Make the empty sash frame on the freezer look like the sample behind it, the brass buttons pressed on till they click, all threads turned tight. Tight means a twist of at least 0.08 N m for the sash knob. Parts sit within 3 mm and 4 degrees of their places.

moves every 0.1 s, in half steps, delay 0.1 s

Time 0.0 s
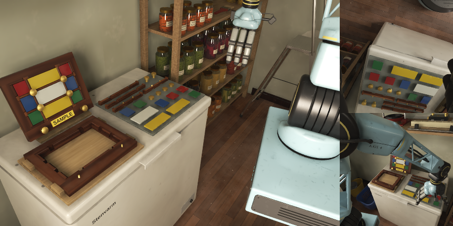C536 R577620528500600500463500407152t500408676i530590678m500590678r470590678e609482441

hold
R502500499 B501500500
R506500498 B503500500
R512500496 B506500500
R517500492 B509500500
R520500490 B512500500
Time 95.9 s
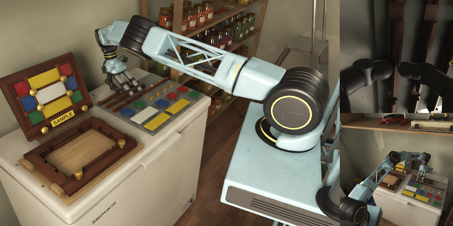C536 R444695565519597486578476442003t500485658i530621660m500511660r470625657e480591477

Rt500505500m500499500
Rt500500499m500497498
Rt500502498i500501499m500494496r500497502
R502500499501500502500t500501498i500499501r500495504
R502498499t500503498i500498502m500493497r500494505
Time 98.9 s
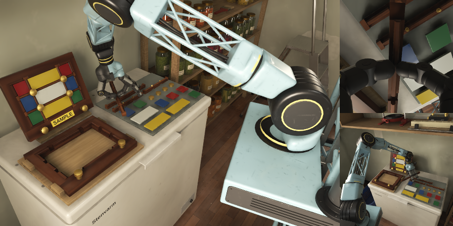C536 R447677521515598511586482548001t500486658i530605672m500510660r470595676e475540426

R486494405498414501500
R482496406498414501500
R479496408498414501500
R473496408498414501500
R467498410497414502500
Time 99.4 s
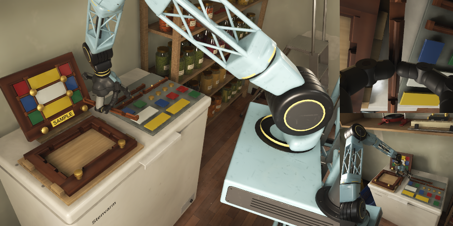C536 R442676495501598518521482596001t500486658i530605672m500510660r470595676e485522419

R461500414496414501500
R457502420496414501500
R451504422496414501500
R445508426497416502500
R436512431497422502500
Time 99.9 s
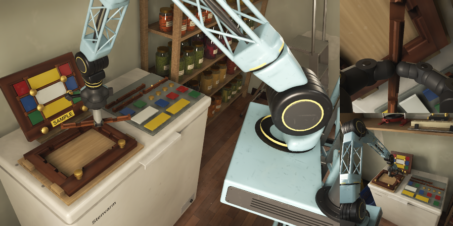C536 R432676476490599513456484588001t500486658i530605672m500510660r470595676e492515425

R425518434496436501500
R429524446497456500500
R446530465498478501500
R470526483498492501500
R489514496
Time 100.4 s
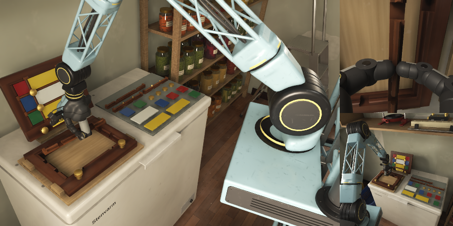C536 R416682463486599506424485563001t500486658i530605672m500510660r470595676e487522428

hold
hold
hold
R500500500
R500504500498500497500
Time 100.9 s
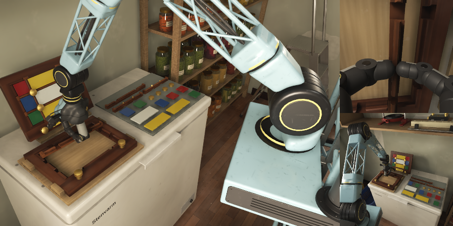C536 R415683463486599506423485563001t500486658i530605672m500510660r470595676e487522428

R501506502495498494500
R501510502495498494500
R501510502498498497500
R502512499
R500510500
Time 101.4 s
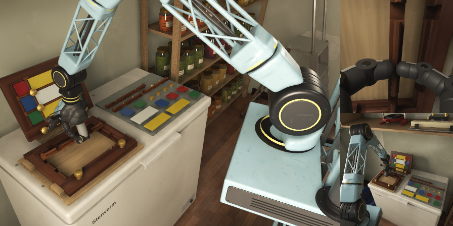C536 R416685463489599503422490562001t500486658i530605672m500510660r470595676e486524430

R500510500
R500508500
R501506502
R502504503
R502506503502500499500
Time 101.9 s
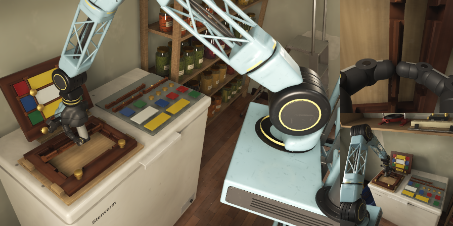C536 R416687463489599503422490562001t500486658i530605672m500510660r470595676e485526431

R501508502503500498500
R500510500506500501500
R502512499508500504500
R502512499512500509500
R502514499513500510500
